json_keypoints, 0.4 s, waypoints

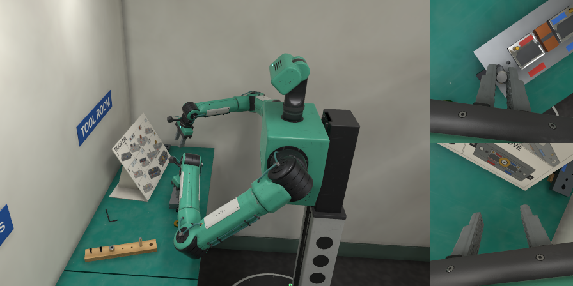R 549 -484 154, 33 -16 -93, 50 -80 32, 48. L 487 -130 83, 27 -25 -93, -68 -74 0, 14. Base. Camera 247 1253 1071, 6 -88 -46, -100 -8 3
{"right": {"points": [509.8, -464.5, 265.3, 532.0, -456.7, 142.8, 566.3, -511.6, 164.6]}, "left": {"points": [454.2, -99.4, 194.2, 475.7, -142.4, 83.0, 498.5, -117.5, 82.9]}, "base": [0.0, 0.0, 0.000]}

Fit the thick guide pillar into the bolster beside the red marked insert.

{"right": {"points": [509.7, -465.0, 265.1, 531.9, -457.2, 142.6, 566.2, -512.1, 164.3]}, "left": {"points": [456.4, -100.4, 190.2, 482.3, -137.9, 78.7, 496.1, -122.8, 78.8]}}
